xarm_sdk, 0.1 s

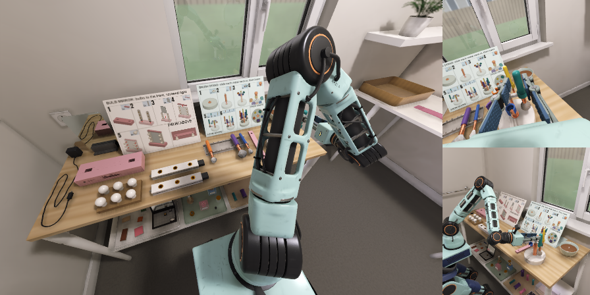R 398 -437 234, 94 -23 -24, -23 -97 1, 32. Base. Head -18 47. Camera -4 109 623, 65 -21 -73, -31 -95 0
arm.set_servo_cartesian([398.1, -437.5, 233.6, 178.2, -75.9, -11.8])
arm.set_gripper_position(197)
base.move(0.0, 0.0, 0.0)
head.move(-18.2, 46.6)

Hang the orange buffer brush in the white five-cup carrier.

arm.set_servo_cartesian([409.4, -400.1, 252.6, 176.4, -68.7, -9.1])
base.move(0.0, 0.1, 0.0)
head.move(-18.1, 46.7)
